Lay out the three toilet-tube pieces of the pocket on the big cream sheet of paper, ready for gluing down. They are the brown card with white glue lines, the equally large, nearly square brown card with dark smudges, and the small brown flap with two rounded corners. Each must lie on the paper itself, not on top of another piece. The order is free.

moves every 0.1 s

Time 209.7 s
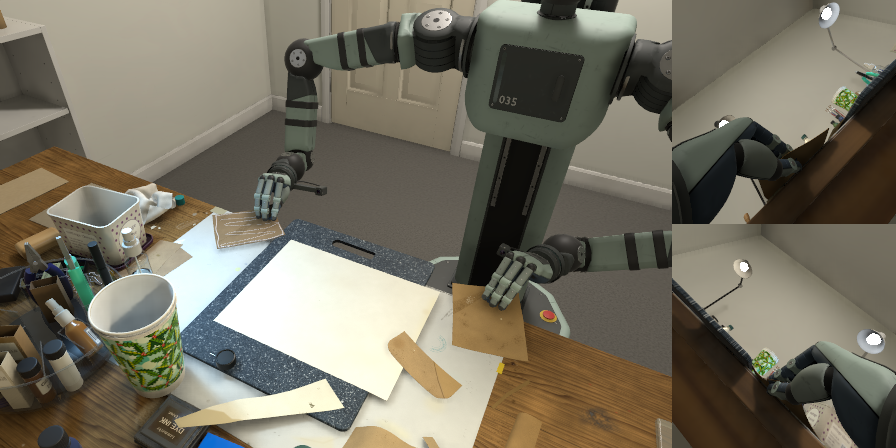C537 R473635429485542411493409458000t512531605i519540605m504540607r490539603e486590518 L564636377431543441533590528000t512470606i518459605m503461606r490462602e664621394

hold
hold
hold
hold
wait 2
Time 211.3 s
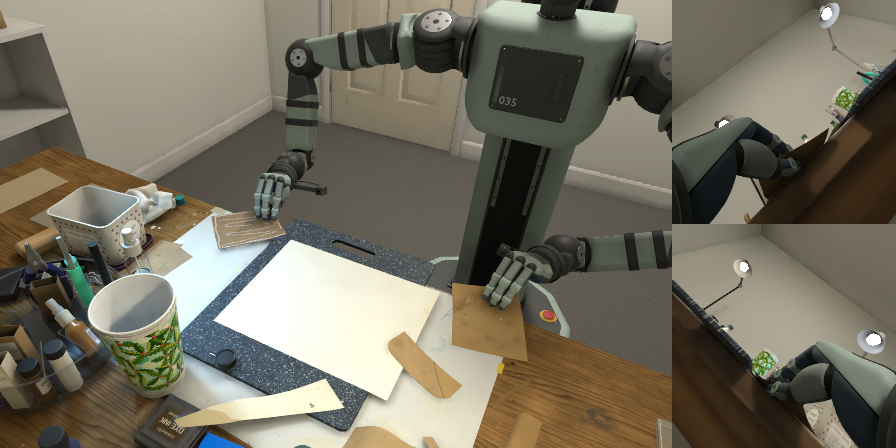C537 R473635429485542411493409458000t513531606i519540605m504540607r490539603e487590520 L564636377431543441533590528000t512470606i518459605m503461606r490462602e664621393

hold
hold
hold
hold
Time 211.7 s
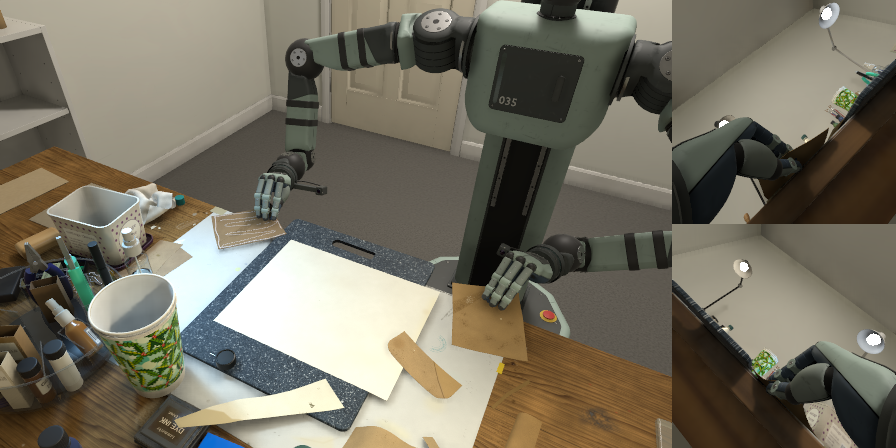C537 R473635429485542411493409458000t514531605i519540605m504540606r490539603e487590520 L564636377431543441533590528000t512470606i518459605m503461606r490462602e664621393

hold
L501499500
hold
hold
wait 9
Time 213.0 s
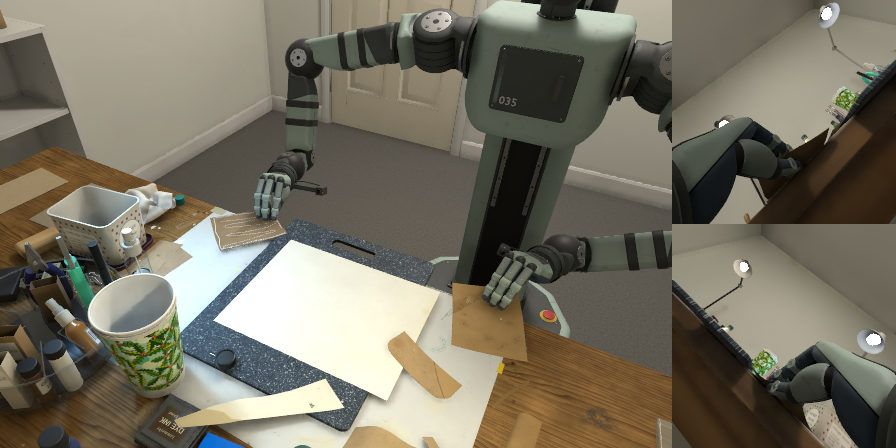C537 R473635429485542411493409458000t514531606i519539605m504540606r490539603e487590520 L564636377431543441533590528000t512470606i518459605m503461606r490462602e664621393

hold
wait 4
R500493500 L502493500e506500502
R499485501 L503485500e510499502
R498471502 L504472499e510493497
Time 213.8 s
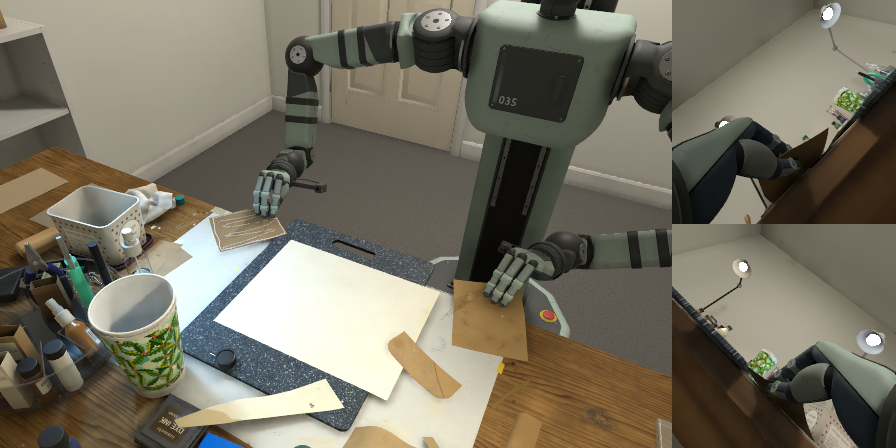C537 R472632429485542411493409458000t514531606i519539604m504540606r490539603e487588521 L565633376431543442533590528000t512470606i518459605m503461606r490462602e666621394

R498462502 L504462499e508487492
R499458498500498500500 L503455499499501501500e506483489
R501462492500495500500 L498456498e502483487
R505471482500491500500 L486464496500503500500e490483485
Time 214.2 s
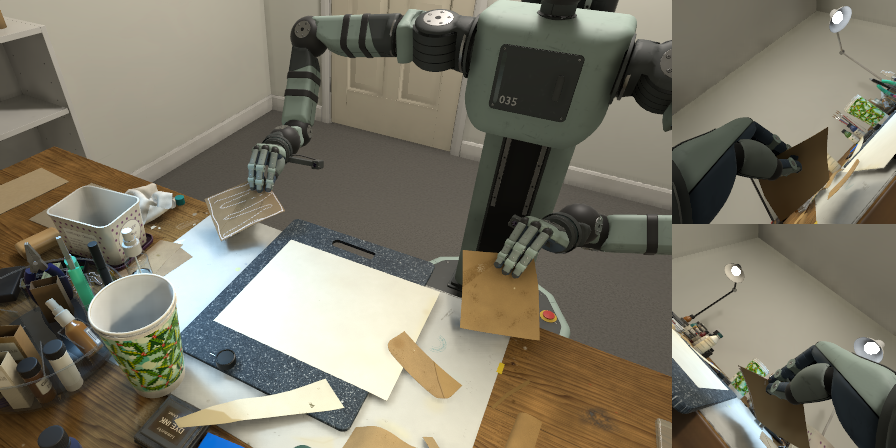C537 R472616428488542410495409458000t514531606i518539604m504540606r490539603e490580532 L565616376431542442532591527000t512470606i518459605m503461606r490462602e668615390

R509482472500486500500 L472474496500505500500e479483484
R512489465500483500500 L460484495500506500500
R514493462500482500500 L452491494500507500500
R515496460500481500500 L450496493500507500500t501488496
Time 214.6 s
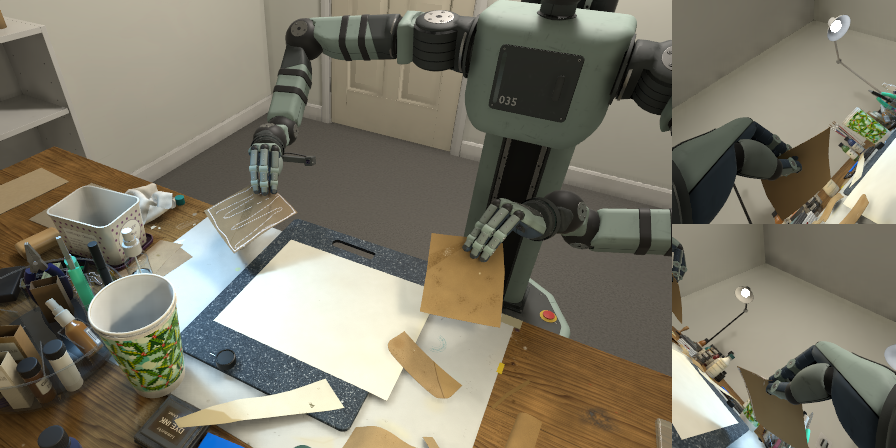C537 R477611415508542410504409458000t514531606i518539604m504540606r490539603e486581523 L549609373426543448535590525000t512470606i518459605m503461606r490462602e656609384

R515499460501481500500 L450499492500507500500t501487496i500505498
R514501459500481500500 L449503490500508500500t501486496i499506498m501504498e464495498
R514504459500481500500 L450506490500508500500t501485495
R515506459500481501500 L453509490501507499500t502484494i499507497m501505497
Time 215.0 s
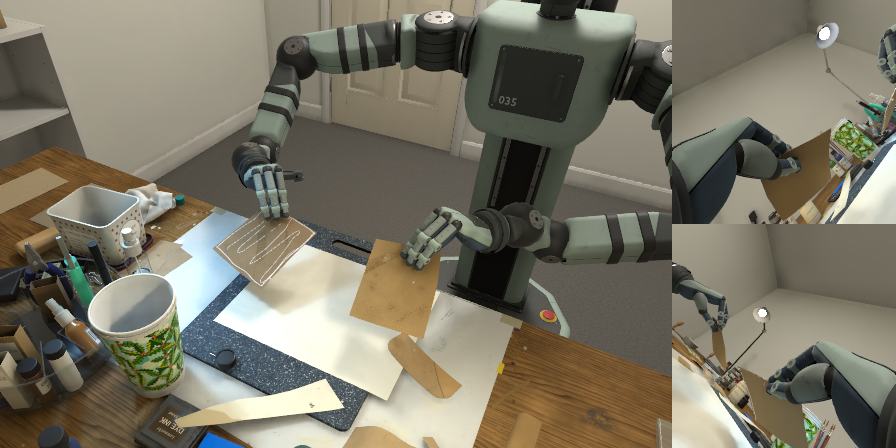C537 R483612398533542416515409460000t514531606i518538604m504539606r490539603e484585502 L527610370421542456537591521000t512470606i517459605m503461606r490462602e641606383

R515506460500482501500 L457510491501507499500t502483494i499508497
R513509465502484502500 L469514494502505497500
R509513472504488502500 L482519497503503494500t502484495i500506498
R505516485506493504500 L495522500504502492500t502483494i500507497e495503502
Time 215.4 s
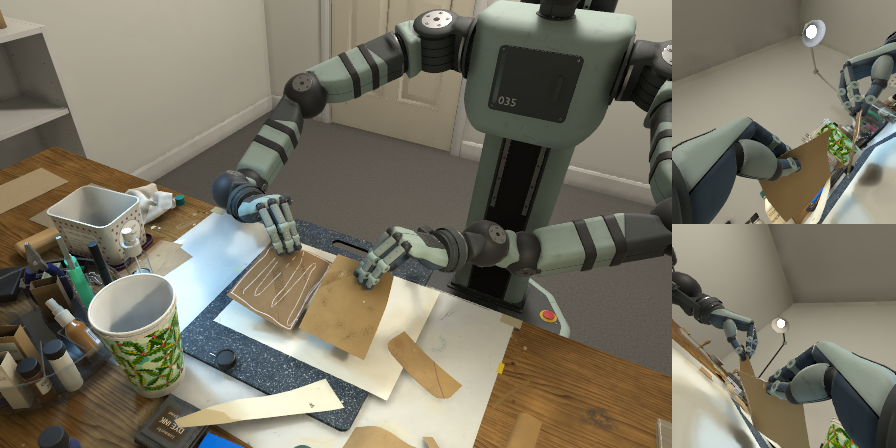C537 R488616383551545426526411463000t514531606i519539604m504539606r490539603e490597479 L513616367420547462542588520000t512469605i517460605m503461606r490462602e630605385

R502520496508497506500 L502524502504501491500t501487496i500505498m500504498e501504501
R499521503509499507500 L505524503504500492500t501490497i499503499m500503498e503504501
R498521504509500507500 L504522502504500492500e502502501
R498517503507500506500 L503518501503500494500
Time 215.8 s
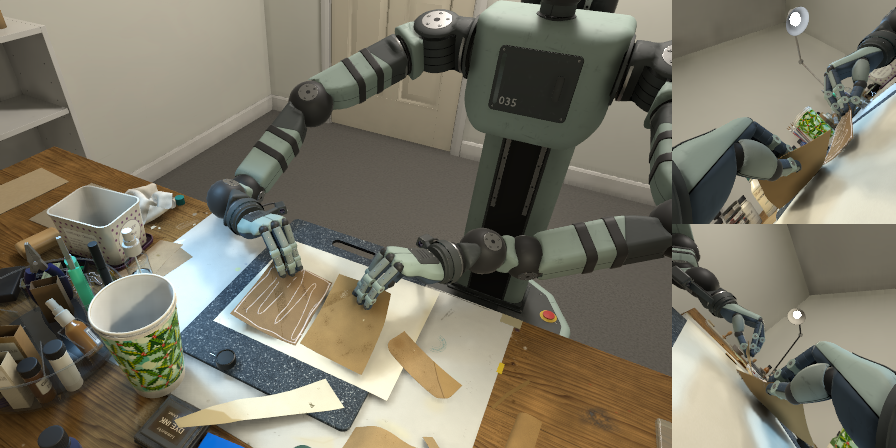C537 R488626383549558434534418454000t514531606i519539604m504539606r490539603e492597476 L513627368426558466553581525000t512469606i518460605m503460606r490462602e631606385

R500510502504500504500 L503511501502500496500
R502504502
L502501501500500499500
hold
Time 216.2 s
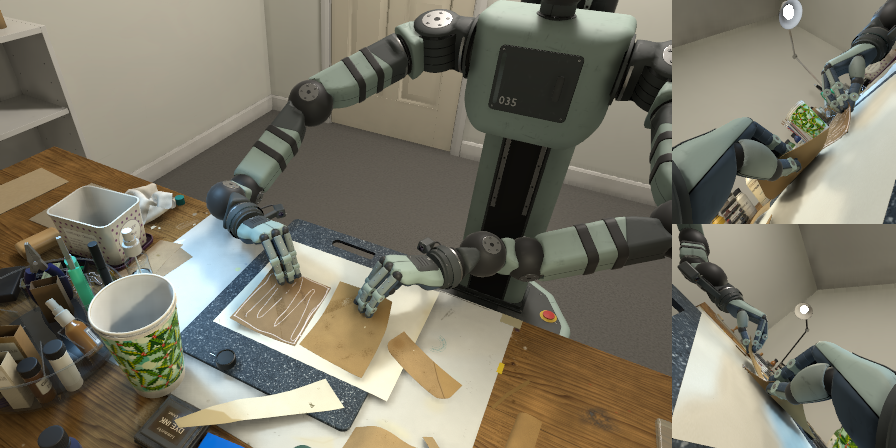C537 R487629383547561436537421451000t514531606i519539604m504539606r490539603e492597476 L514630368429562467556579526000t512469606i517459605m503460606r490462602e632607385

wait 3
R502498501
R503497501
R504497501
hold
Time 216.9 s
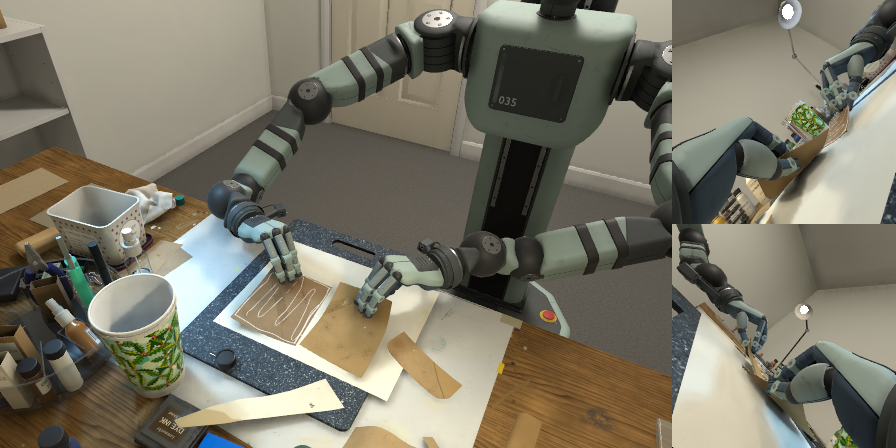C537 R488628383547561436537421451000t514531606i519539604m504539606r490539603e491596476 L514630368429562467556579526000t512469606i517459605m503460606r490462602e632607385

hold
R502498500503500502500 L500499500501500497500
R502498500507500504500t500514495i499496498m500498498r500502500 L500498500503500493500t501492498i500501500m500501499r500498500
R502497500510500507500t500504498i500505501m499507500r500506499 L500497500505500489500t501499499i500492502m500493500r500494499
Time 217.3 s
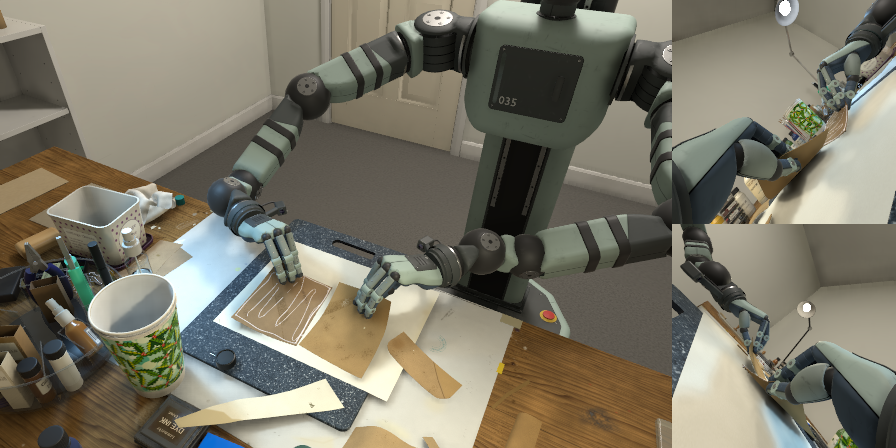C537 R488628383545565439539424447000t514531606i519539604m504540606r490539602e490592476 L514630368432566468560575527000t512469606i518459605m503460606r490462602e632605384

R503497500513501509500t499495499i500510501m500513500r499514500 L500497500507500486500t501506499i500488501m501489500r499486500
R503497499514501511500t499492499i500516501m500509498r500512500 L500497499507500484500t500508499i500487501m501487500r500487500
R502497499515500511500t499492499i499516499m500510499r501508500 L500497499507500483500i500489499m501490499r500492500
R502497499515500511500t500495500i499510500r500506500 L499498499508500483500t500504500i500495499r500494500
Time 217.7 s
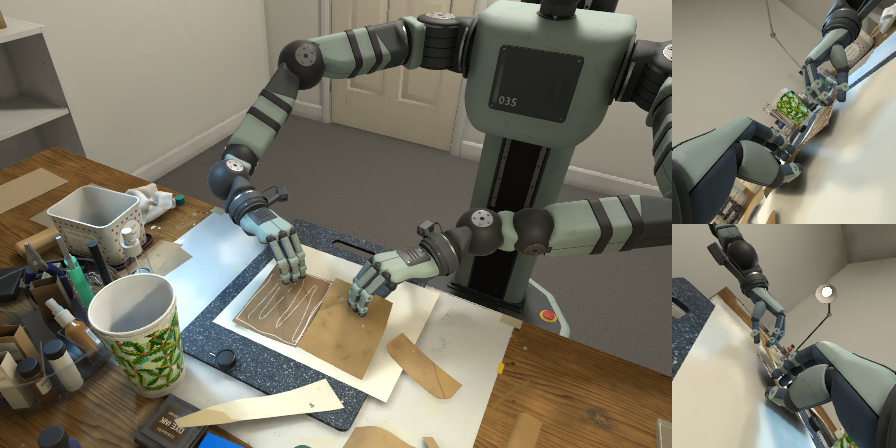C537 R489629383534582453548442434014t512525604i518552605m503551605r490552602e488576475 L514630368448582476574558534016t512475605i518447606m504447606r489448602e629597381

R502497499515500511500i499504500r500504500 L499498500508500483500m500498500r500496500e481486502
R503498499515500511500i500500501 L500499499507500483500
R503498498515500511500i500499500 L500499500507500483500
R502497498514500511500t500501500 L499499500508500484500
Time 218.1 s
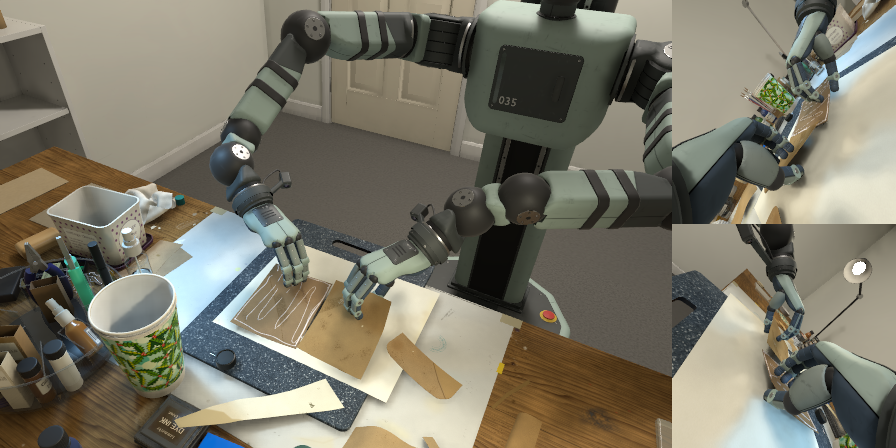C537 R489629383521594472555466424020t513523605i518556606m503555605r490555602e491562470 L513630367469594485585535539019t513477605i518445605m504445606r489445602e621590383

R502497499513500510500 L500499501507500485500
R500497502509500507500 L504498502505500489500
R498496505505500504500 L507496503502500494500
R497491507 L509491503
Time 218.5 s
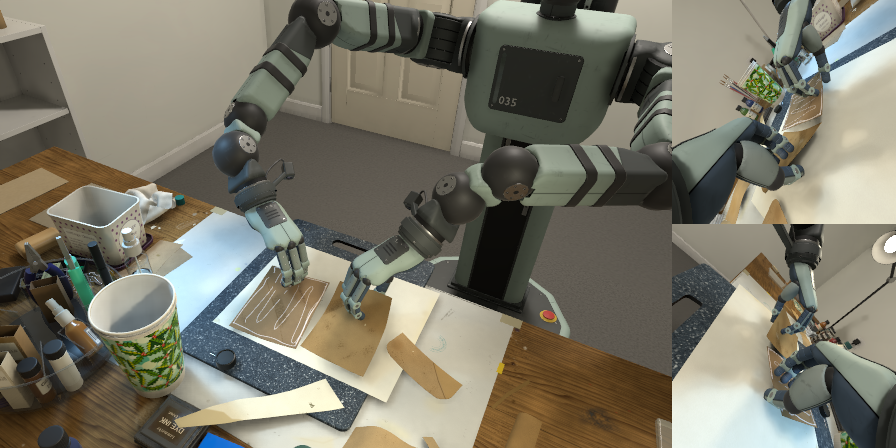C537 R488628384511598486558482421019t513524605i517555605m503555605r490556602e495555466 L514630368484598493589518541019t513477605i518445605m504445606r489444602e614584385

R498484507 L509485504
R498482506 L508482503
R499483504 L505484503
R500490502 L503489501
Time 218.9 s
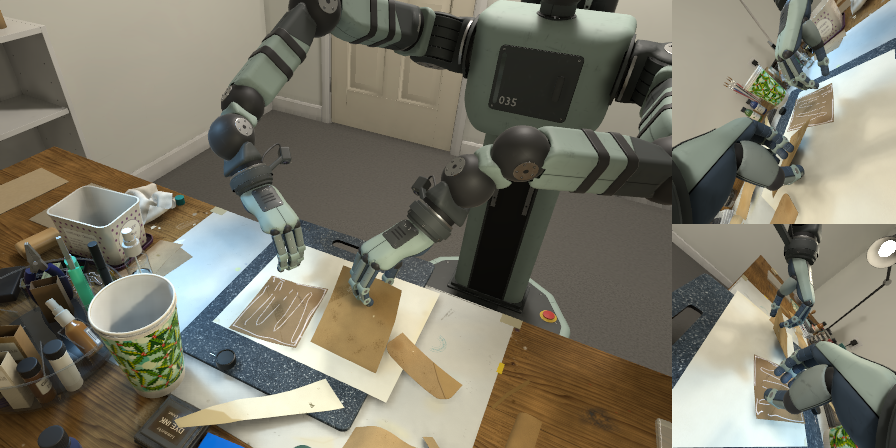C537 R486622386510598486558483421019t513524605i517555605m503555605r490556602e495550468 L517623369484598492589518541019t513477605i518445605m504445606r489444602e616581384

R501496501 L502496501
hold
hold
hold
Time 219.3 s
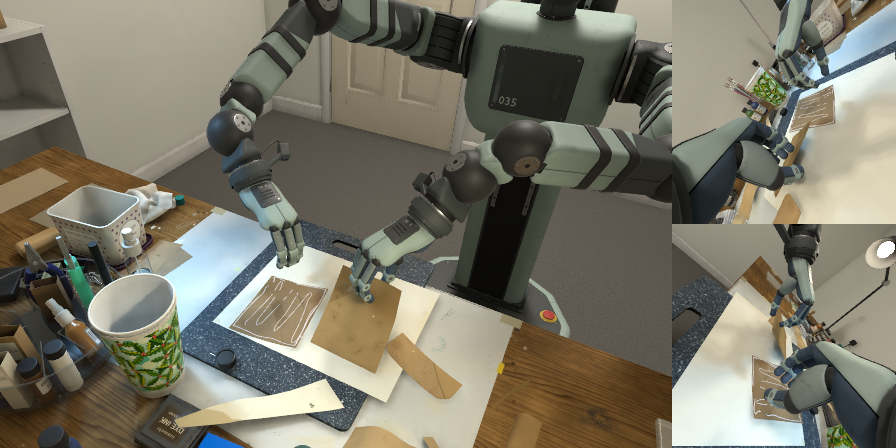C537 R486621386510598486558483421019t513524605i517555605m503555605r490556602e495550469 L517623369484598492589518541019t513477605i518445605m504445606r489444602e616580383

R501500500502501502500t500498500i500502500m500502500r500502500e500502498 L501501500
R500503499505502504500t500495500i500505500m500505500r500505500 L500504500501500500500
R500506497508503506500t500491500i500508500m500508500r500508500 L499508500
R499508494511504508500t500489500i500510500m500510500r500510500 L498511500
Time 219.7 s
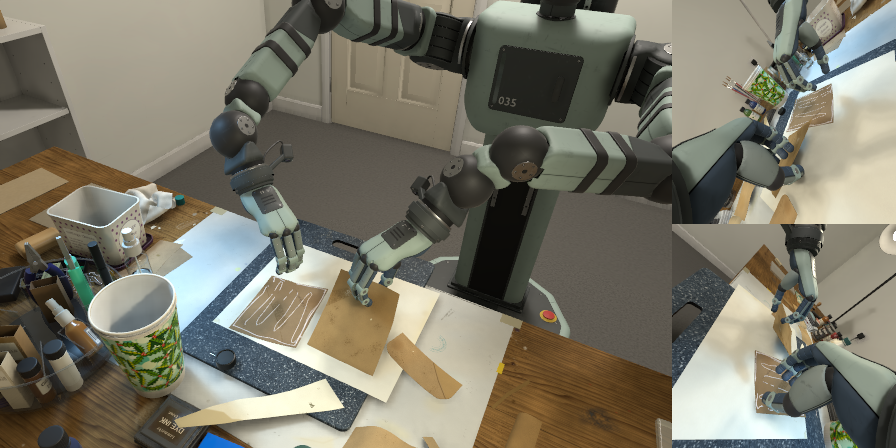C537 R485623385504600494556493418031t513518605i517561605m503561605r490562602e497549467 L516625369484599493589517541019t513477605i518445605m504445606r489444602e615581384

R499510493513505509500t500488500i500511500m500511500r500511500 L498513499
R499510494513505508500i500509500m500509500r500509500 L498512499
R499508496510504507500 L499508500
R500504497506503505500 L499505500e496506503
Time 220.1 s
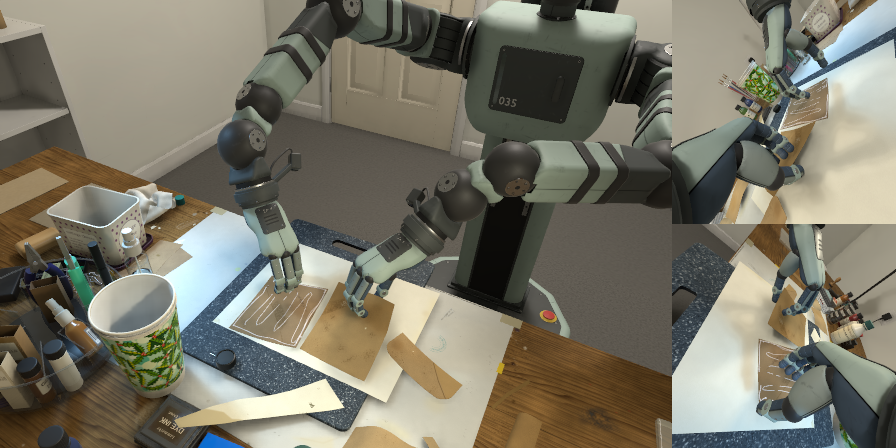C537 R484628383494599511551512415051t512508605i518571605m503571605r489572602e503549458 L515630369484599493589517541019t513477605i518445605m504445606r489444602e614583385

R501502499
hold
R501499501
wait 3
R501499501501500500500
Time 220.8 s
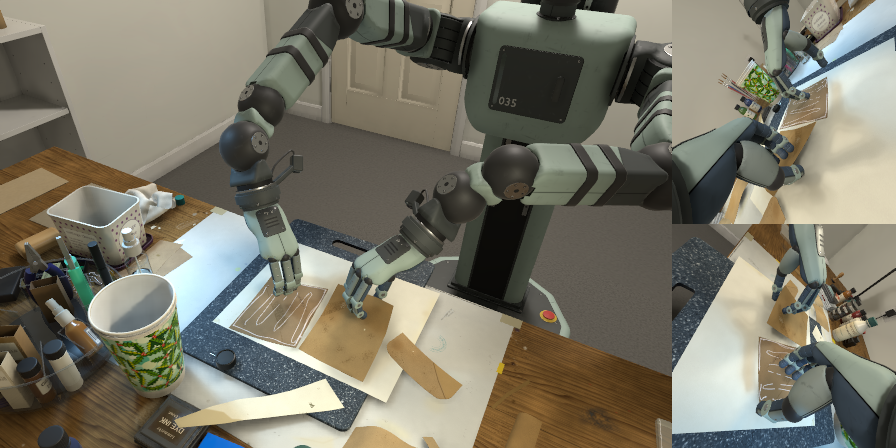C537 R484628383493599512550514414051t512508605i518572605m503572605r489572602e504549457 L515630369484599493589517541019t513477605i518445605m504445606r489444602e614584385

R501500501
hold
R501499500
hold
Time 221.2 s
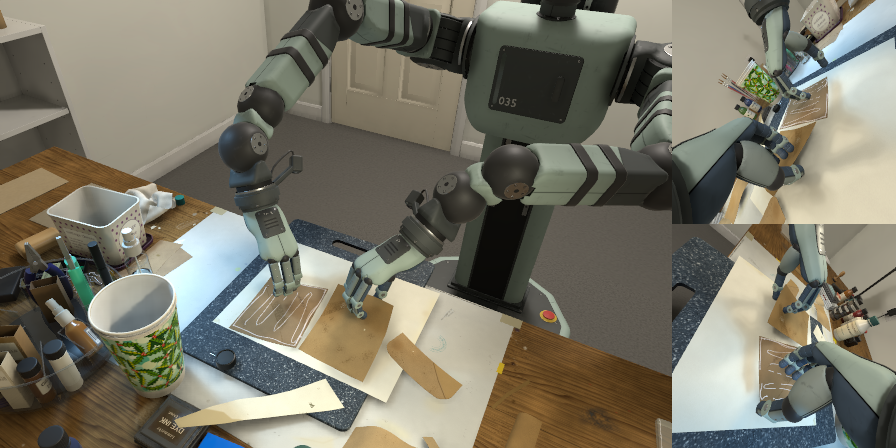C537 R484628383493599513550514415051t512508605i518572605m503572605r489572602e504549456 L515630368484599493589517541019t513477605i518445605m504445606r489444602e614584385

hold
R502500501 L502500501501500498500t500502500i500497500m500497500r500497500
R502503501 L502502501502500495500t500506500i500494500m500494500r500494500
R502505501 L502503501503500492500t500509500i500491500m500491500r500491500
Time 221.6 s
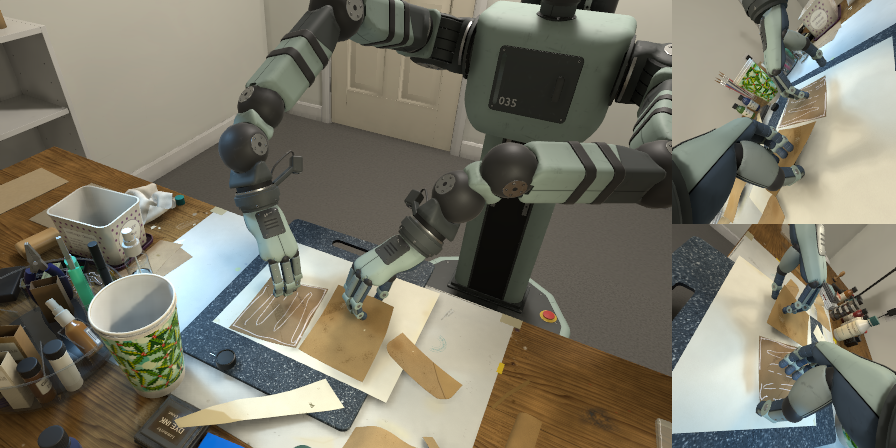C537 R484629383493599513550514415051t512508605i518572605m503572605r489572602e504550456 L515631369487599495590514541023t513479605i518443605m504442606r489442602e612583386

R501507501499500500500 L502504500505500488500t500511500i500489500m500489500r500489500
R501507501 L503504500507500486500t500511500i500489500m500489500r500489500
R501506501 L503504501506500487500t500508500
R502503501 L503504502504500490500
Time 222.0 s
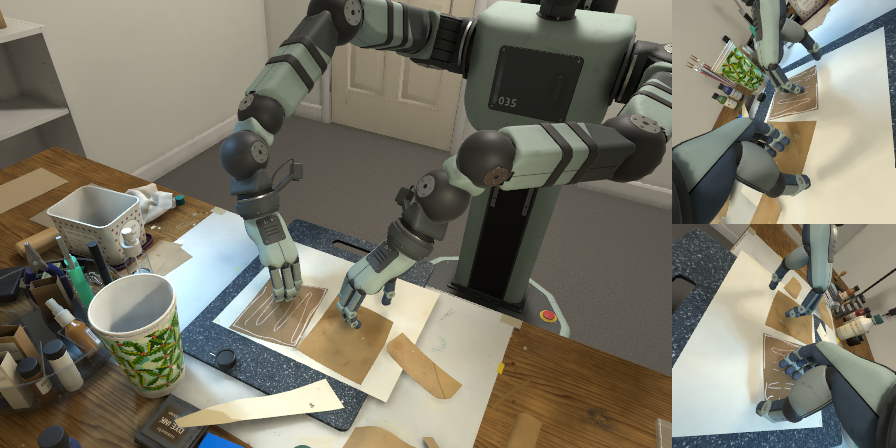C537 R484632383493599512550514414051t512508605i518572605m503572605r489572602e504551456 L516633368505600503591494542048t513491605i518430606m504430606r489429602e601576393

R502501501 L503502501502500495500
R502501501 L503501500
L502501500
Rm501500500 L502501501
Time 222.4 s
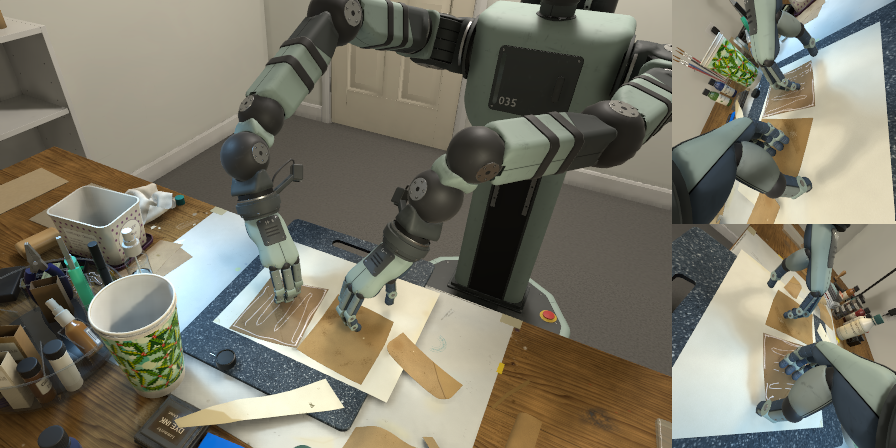C537 R484632383493599511550513414051t512508605i517571605m503571605r489572602e504551456 L516634368510599504590489542051t513492605i518429605m504429606r489428602e597575397

L501501501
L502501501
hold
Rm500500501 Lm500499500
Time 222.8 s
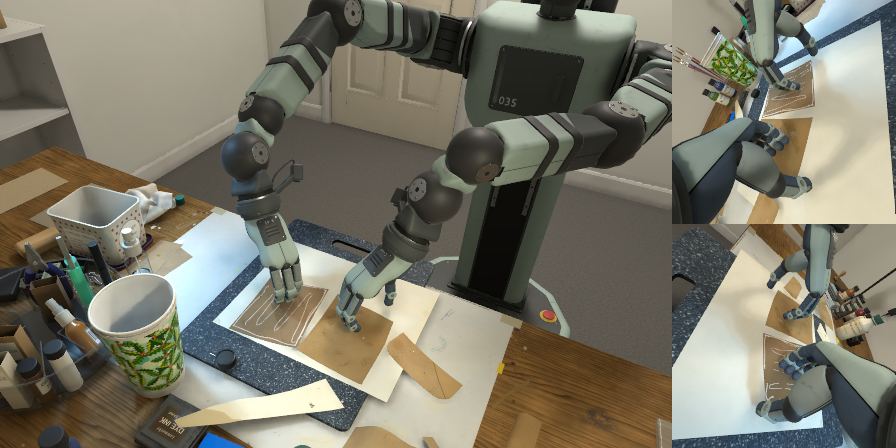C537 R484632383493599511550513414051t512507605i517571605m504571605r489572602e504551456 L516634369509599504590490542051t513492605i518429605m504429605r489428602e597575397

hold
hold
Ri501501500m500501500 L502501501
hold
Ri501501500 L502502501
Li500499500
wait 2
R501500502
R501500503 L503503501
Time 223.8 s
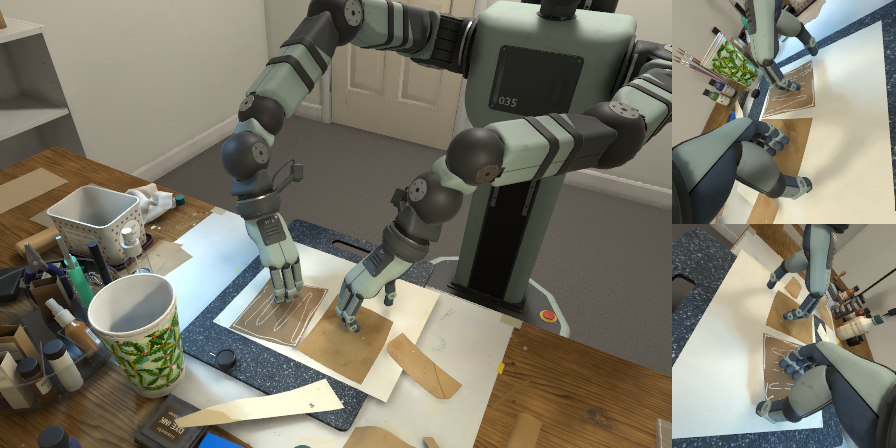C537 R484632383493599511550513414052t512507605i518572605m504572605r489572602e504551456 L516634369509600504590490542051t513493605i517429605m503429605r489428602e597575396

R501500506501501500500m499501501 Lm499498500
R500500508500502500500 L503502501i501498500
R500501508500502500500
R499501507501502500500i499499500 Lm500499500
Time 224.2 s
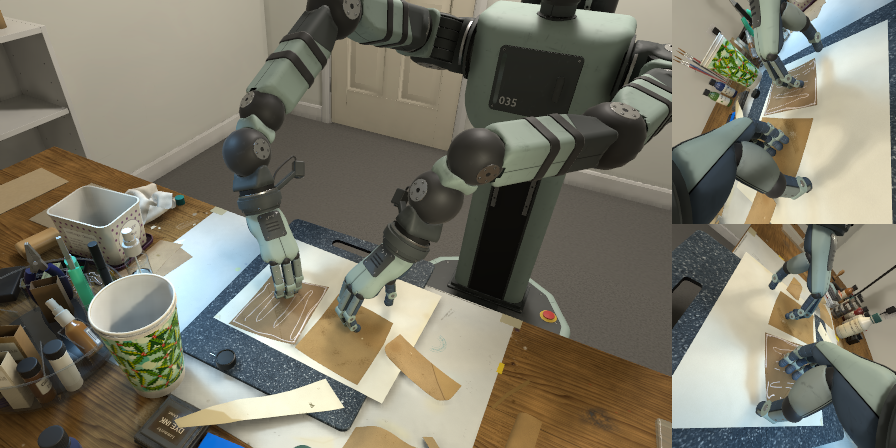C537 R484632385493599511548513413053t512507605i518572605m503574606r489572602e503549457 L516634369509600504590490542052t513493605i518428605m503428605r489428602e598575396

R500501505m500498500
R500501504m501497500
Rm501497499
Rm501497499 Lm500500501
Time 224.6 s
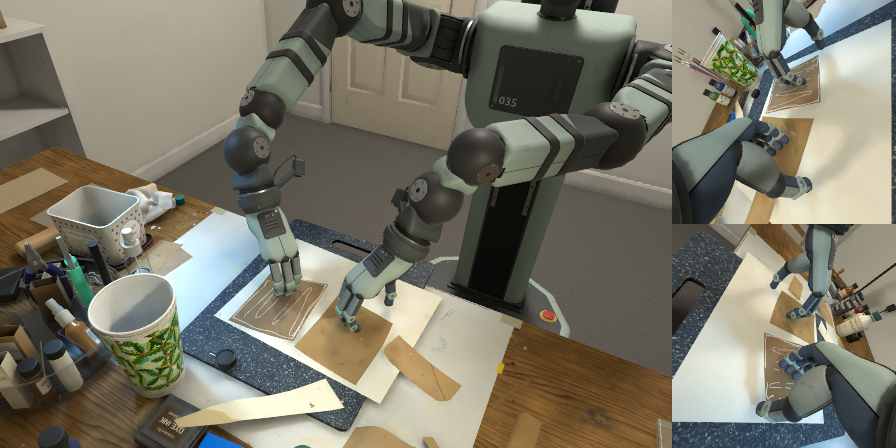C537 R484632387494599512547513413052t512507605i517571605m503572605r489572602e503548458 L516634369509600504590490542052t513493605i518429605m503428605r489428602e597575396

Rm500497500
Rm500498500
R501498500m500500501 L503500501m500500501
R501493500m500501500 L503495501i500499500
R504487498 L508488501
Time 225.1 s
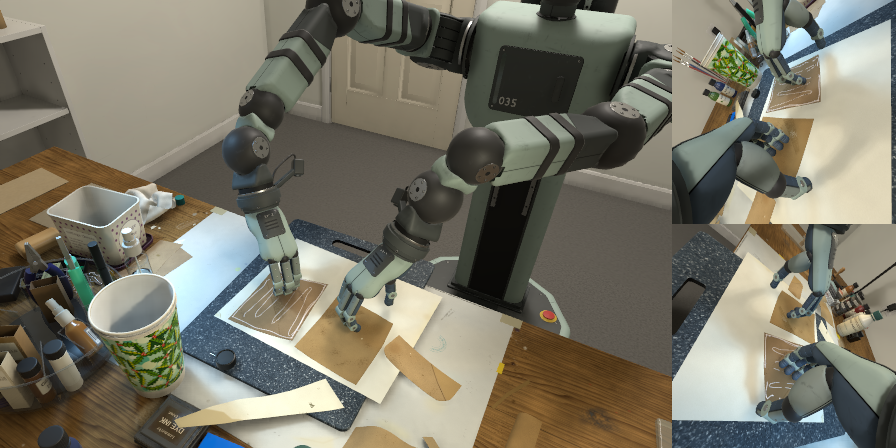C537 R483631387494599512547514413051t512507605i517571605m504571606r489572602e503548458 L516634368509599504590490542052t513493605i518428605m503428606r489428602e597575396

R510480495 L515479500500499501500i499501500m500501500
R519480489500499501500 L528476498499499502500
R528485481501498501500 L541479495498499503500
R534491475501497501500 L551483492498498504500m500500499
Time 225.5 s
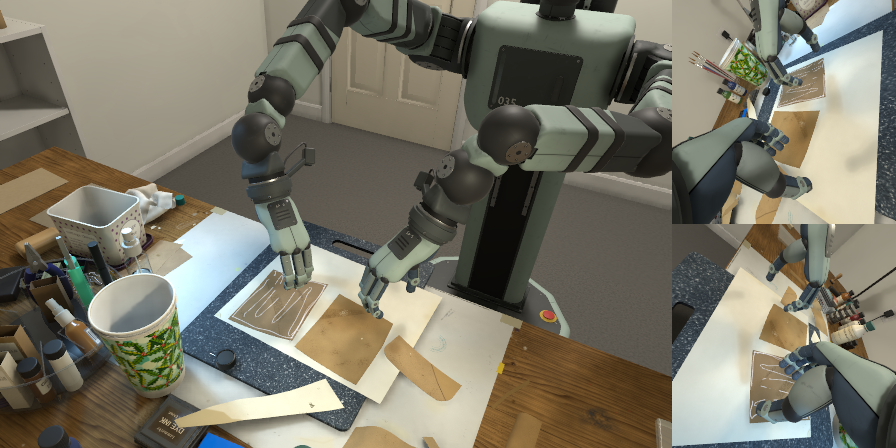C537 R490625382493599513549515414052t512507605i517571605m503571605r489572602e507544456 L526625368507600503590493543052t513493605i517428605m503428606r489428602e610574386

R537494472501497501500e510505487 L555485491498498504500e560499472
R539495473502497501500e520506478 L555486493498499504500e562489478
R539495474502497501500 L555486495498499504500e561486484
R540496473502497502500 L556487495498498504500
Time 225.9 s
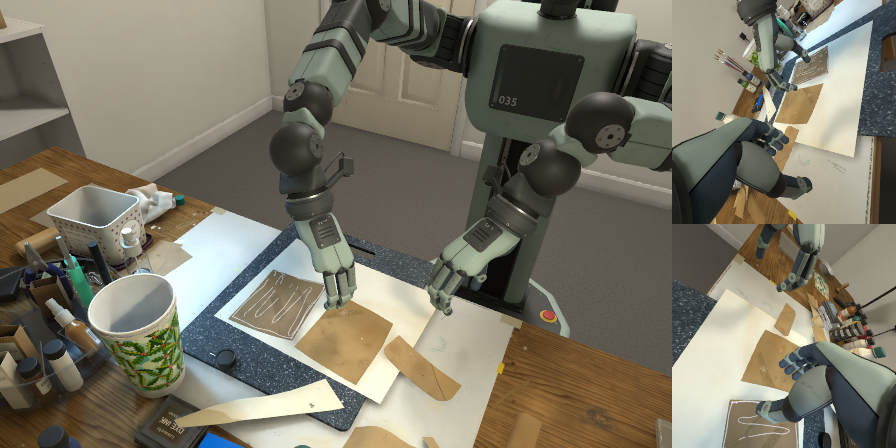C537 R505623370491598515552518417052t512507605i517571605m503571605r489572602e515545448 L548620364501600500589500545052t513493605i517428605m503428605r489428602e636571376

R540495472501497501500 L556487493498498504500
R538498473501497501500 L555487493498498504500
R535502475501497501500 L555486493498499504500e557505505
R530508479 L555486493498499504500
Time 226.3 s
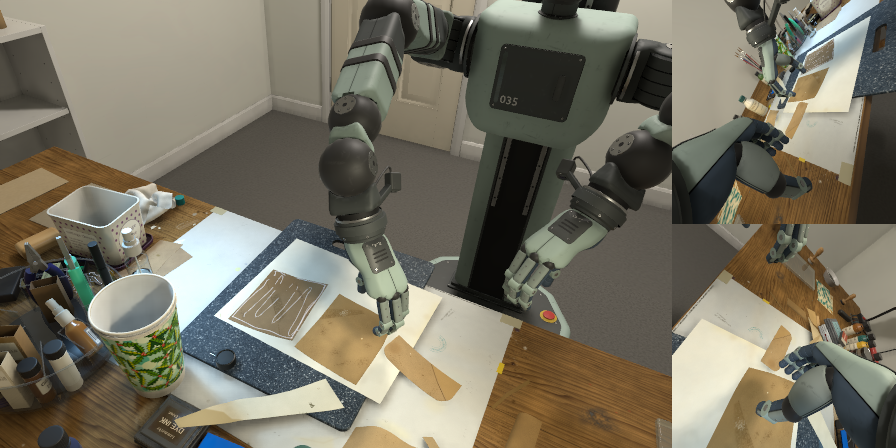C537 R521622359489598517555520419052t512507605i517571605m503571605r489572602e525551439 L571614361494600497588507548052t513493605i517428605m503428605r489428602e662571376

R525514483500498501500 L555488493498498504500
R518516489500498501500 L553487494498498504500
R512513494 L550487494498499504500
R506507497 L541489495498499503500
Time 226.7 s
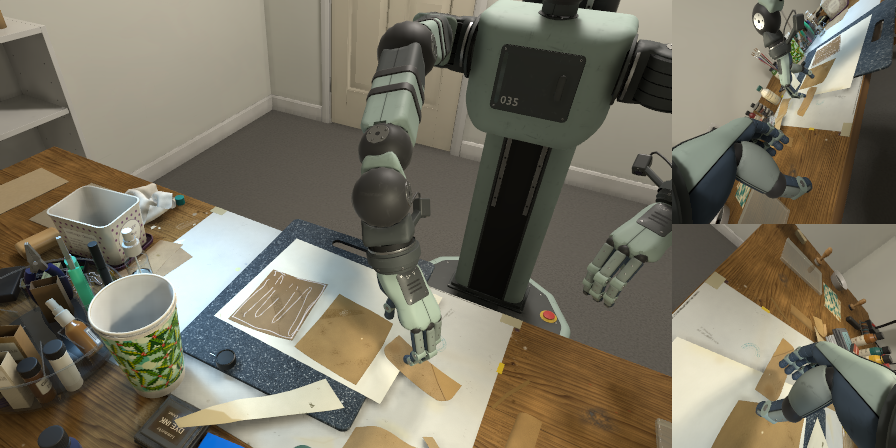C537 R529628353487598517557521421052t512507605i517571605m503571605r489572602e531559434 L594609357488599493586514549052t513493605i517428605m503428605r489428602e685571384

L529493497499499502500
L516495499
hold
L501499501
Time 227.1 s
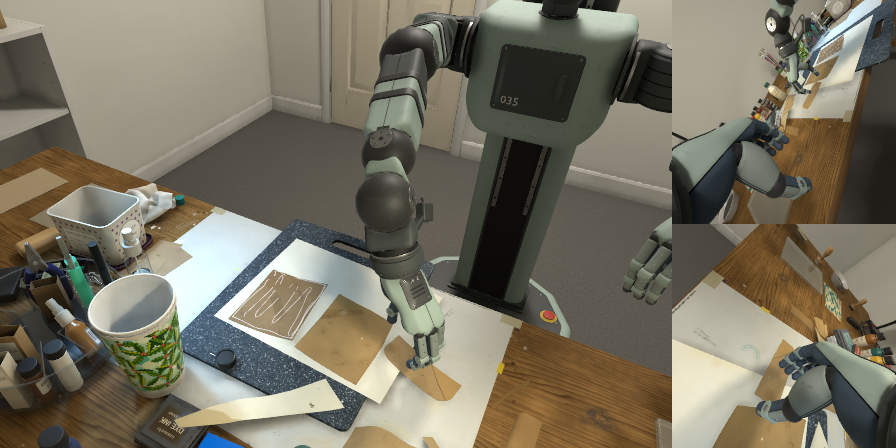C537 R530629352487598517557521420052t512507605i517571605m503571605r489572602e532561433 L602607356486599492585516550052t513493605i517428605m503428605r489428602e693571389

hold
hold
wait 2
R499500503 L498499502
R498500503
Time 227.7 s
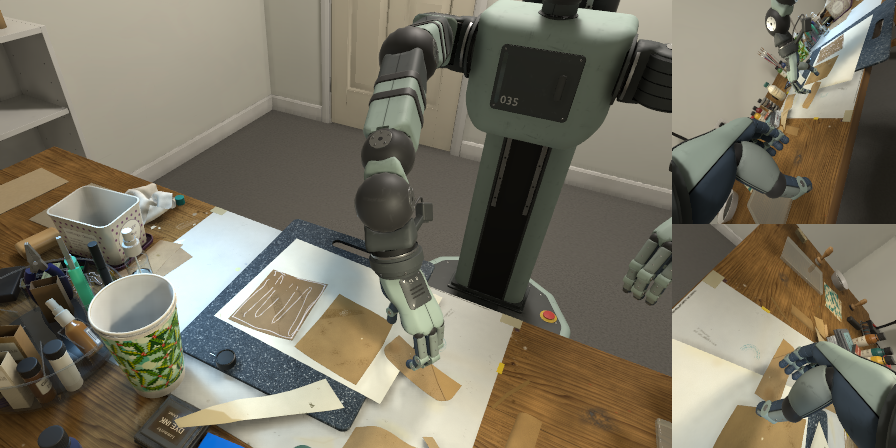C537 R530629353487598517557521420052t512507605i517571605m503571605r489572602e532561433 L602607356486599492585516550052t513493605i517428605m503428605r489428602e693571389

hold
hold
hold
R501500503t500496500i500504500m500504500r500504500
R501503503t500493500i500507500m500507500r500507500
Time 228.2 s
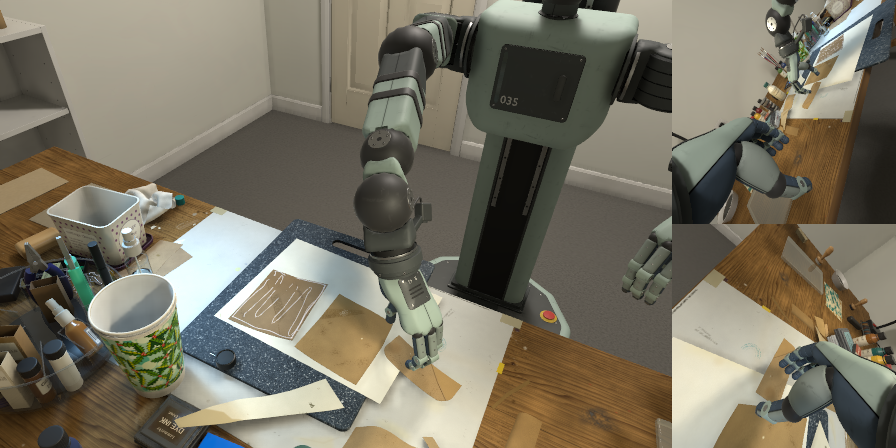C537 R530629353487598517557521420055t512506605i517573605m503573605r489574602e532560433 L602607356486599492585516550052t513493605i517428605m503428605r489428602e693571389

R500505502500500499500t500490500i500510500m500510500r500510500
R500508502t500489500i500508501m500511500r500511500
R501508502t500489499i500508500m500511500r500510500
R501507502t500492499i500507499m500508500
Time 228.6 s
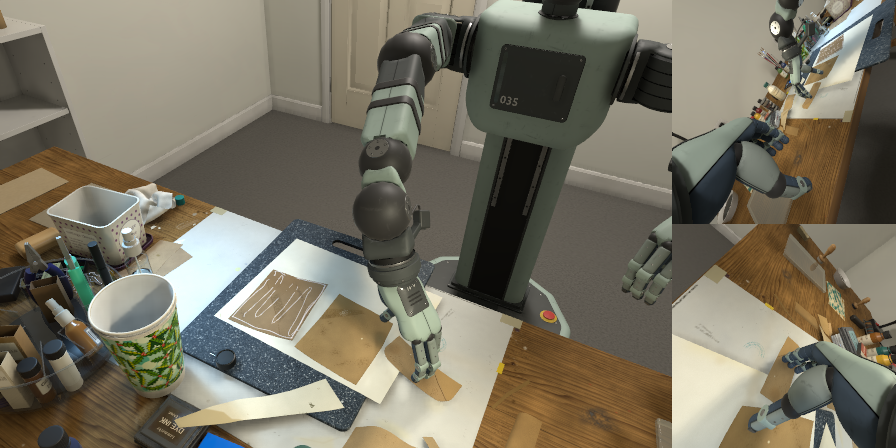C537 R530633353488598517557521420080t512493604i518585606m503586605r489587602e531562433 L602607356486599492585516550052t513493605i517428605m503428605r489428602e693571389

R501504502r500504500
Ri500503499m500505500
hold
R500502503m500506500
Rm500507500
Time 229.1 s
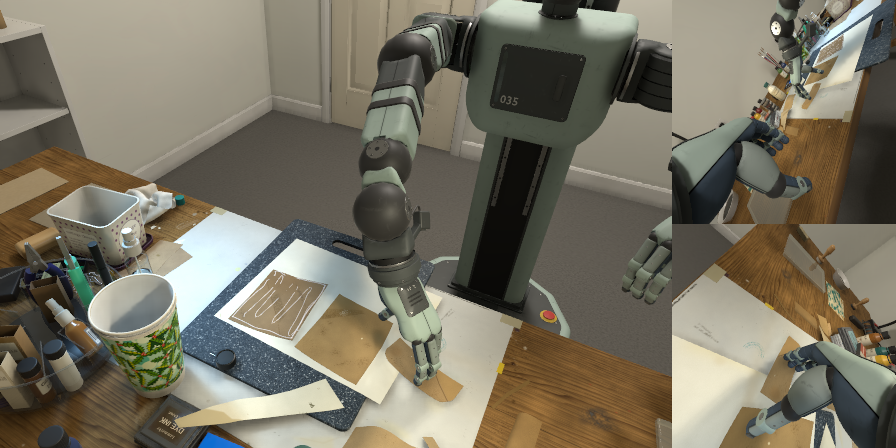C537 R530633353488598516557520420081t512490603i518589604m504587606r489590602e531563433 L602607356486599492585516550052t513493605i517428605m503428605r489428602e693571389

R500501503m500507499
hold
Rm500505499
hold
hold
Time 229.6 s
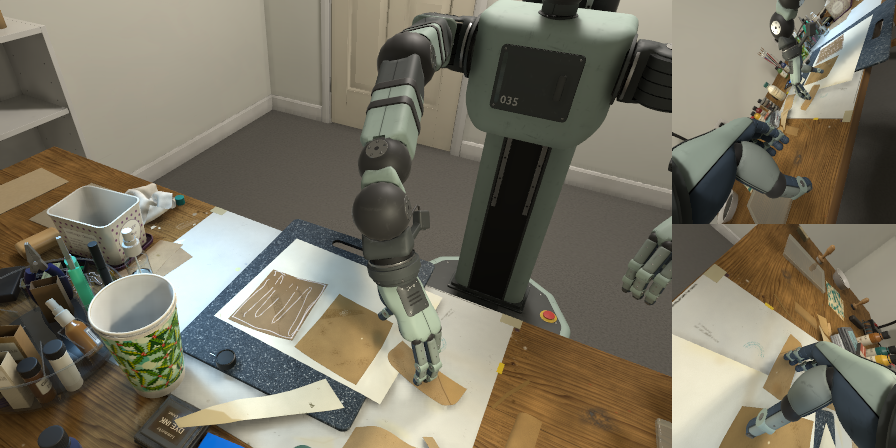C537 R530633353488598516557520420081t512490603i518589604m504592605r489590602e531563433 L602607356486599492585516550052t513493605i517428605m503428605r489428602e693571389

R504501505501501500500m500502500
R509501509501504500500m500501500
R516501514501507500500
R523501519501510500500m500499500
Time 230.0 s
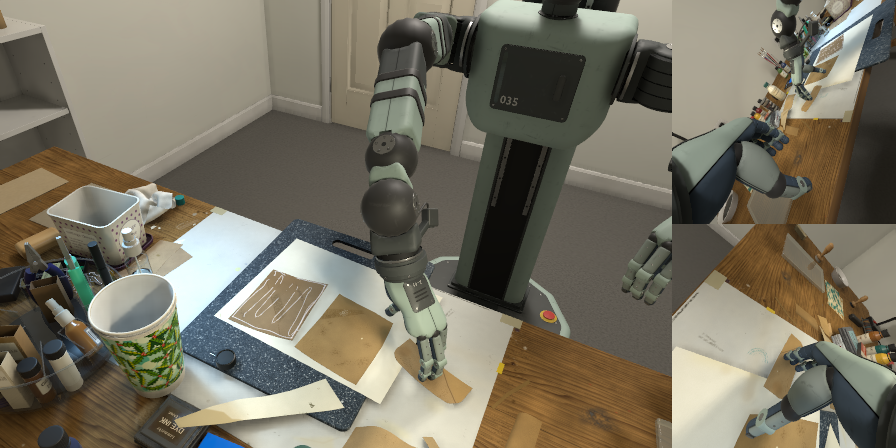C537 R533633355489598517553520417081t512489603i518589604m503593605r489590602e531556435 L602607356486599492585516550052t513493605i517428605m503428605r489428602e693571389

R528501522500512500500m501498501
R530500523500513500500m501497501
R530500523501514500500m501497501
R529500522501514500500
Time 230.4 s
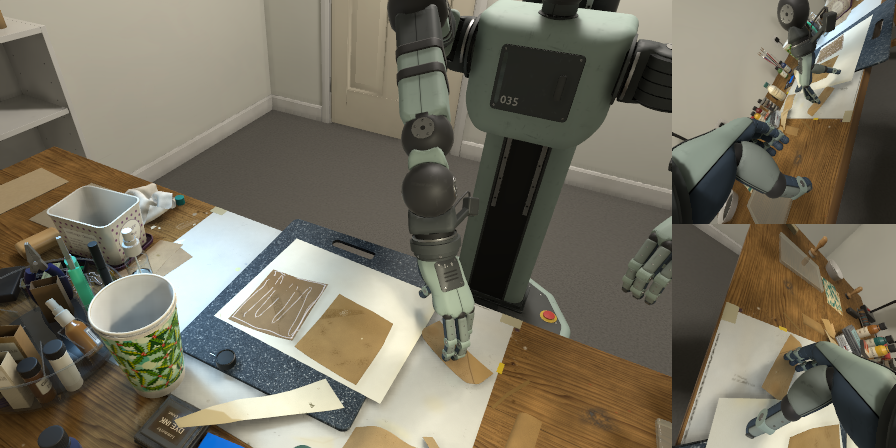C537 R545633364493598519537520409081t512489603i518589604m503591605r489590602e535543438 L602607356486599492585516550052t513493605i517428605m503428605r489428602e693571389

R529501522501513500500m501498500
R530500521501513500500m501498500
R530500521501513500500
R529500520500513500500m501498501
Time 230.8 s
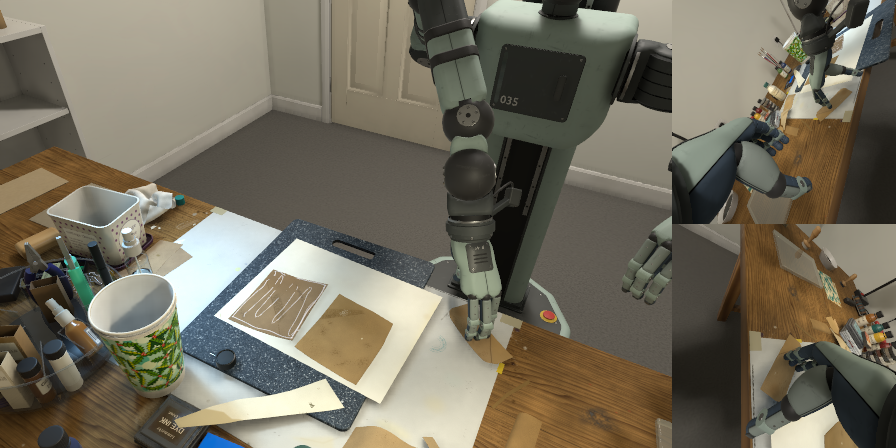C537 R558633372496598520519521404081t512489603i518589604m503590605r489590602e541535441 L602607356486599492585516550052t513493605i517428605m503428605r489428602e693571389

R526500518500511500500
R520501514501509500500
R513501509501506500500
R506501505
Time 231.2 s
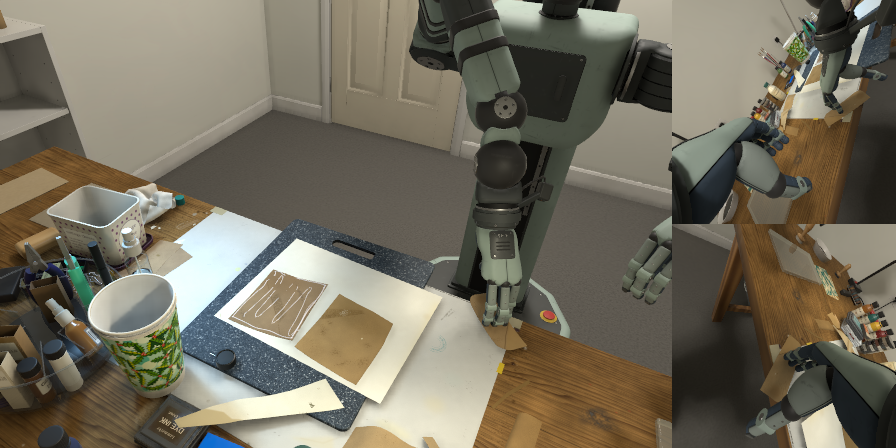C537 R566633378499598520505520402081t512490603i518589604m504589605r489590602e546532442 L602607356486599492585516550052t513493605i517428605m503428605r489428602e693571389

Rm500500501
hold
hold
Rm501500500e492506498
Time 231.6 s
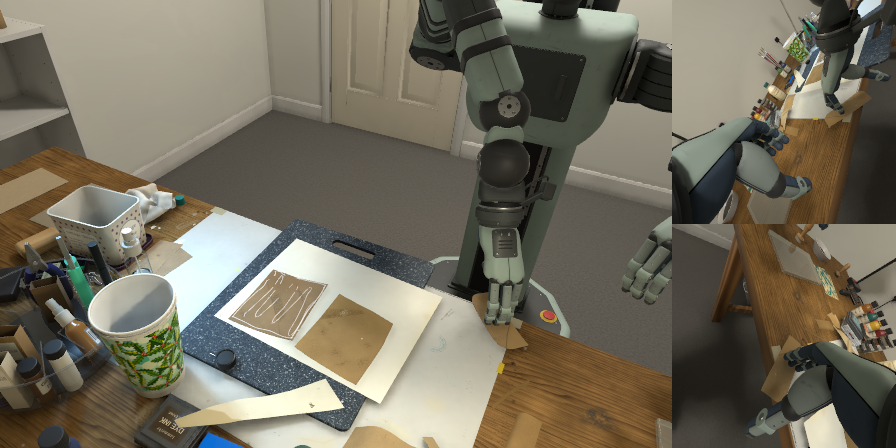C537 R567632378499598520505520402081t512490603i518589604m503589606r489590602e547532442 L602607356486599492585516550052t513493605i517428605m503428605r489428602e693571389

Re479513497
R499502502e471519496
R499502502e470522495
Rm500501500e471525495
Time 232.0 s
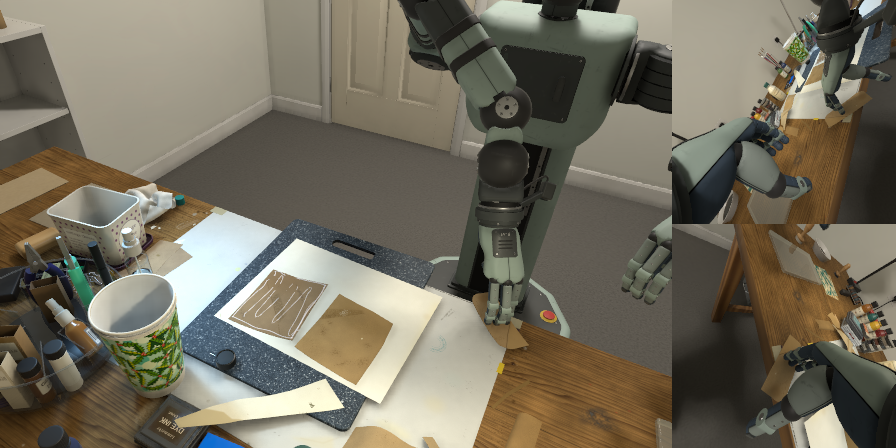C537 R567632378499598520505520402081t512490603i518589604m504590605r489590602e537537441 L602607356486599492585516550052t513493605i517428605m503428605r489428602e693571389

R500503501e475528494
Re476531495
R499503502e479533495
R499503502e482534495
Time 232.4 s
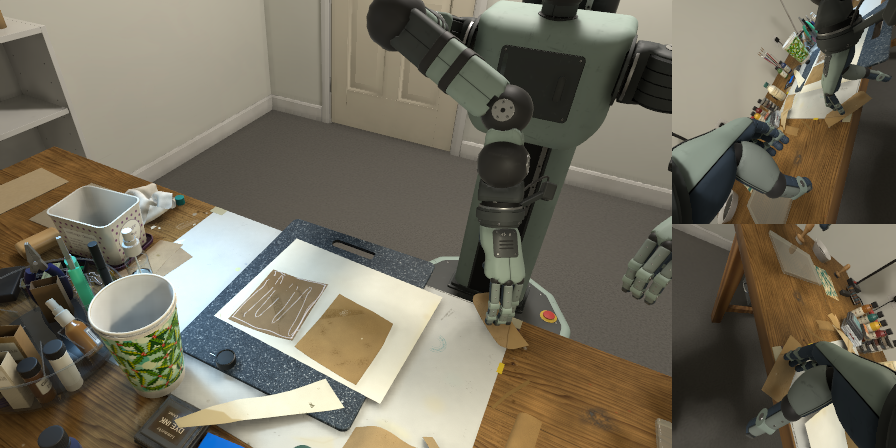C537 R567632378499598519505519402081t512490603i518589604m503589605r489590602e526548439 L602607356486599492585516550052t513493605i517428605m503428605r489428602e693571389

Re486535495
R499504502e488536496
Rm502501500e491538496
R500504502e495537496
